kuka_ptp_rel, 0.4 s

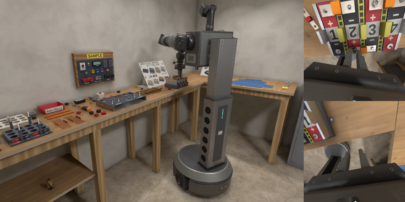R joints 106 38 -118 109 -69 6 -44, 501 -290 1033, 0 0 -100, 38 -92 0, 27. L joints 95 -6 -110 88 -69 6 8, 470 -32 983, 0 0 -100, 5 -100 0, 14. Torso joints 838. Base. Camera -1140 1154 1321, 84 -44 -30, -46 -89 0

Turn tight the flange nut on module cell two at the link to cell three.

R: PTP_REL {A1 -0.06, A2 -0.12, A3 0.00, A4 -0.11, A5 0.01, A6 0.00, A7 0.02}
L: PTP_REL {A1 0.06, A2 -0.01, A3 -0.26, A4 -0.19, A5 0.25, A6 0.26, A7 50.82}
